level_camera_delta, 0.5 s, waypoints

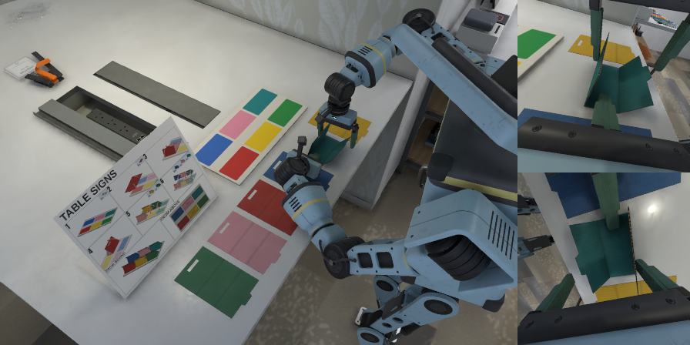R 265 1082 1055, 8 100 -6, -82 10 57, 110. L 196 1126 1008, 49 48 73, 83 0 -56, 0. Base. Camera 1141, 0 77 64, 100 0 0

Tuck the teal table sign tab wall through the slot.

R489511528522500532432 L500511498497500501500 B500500500
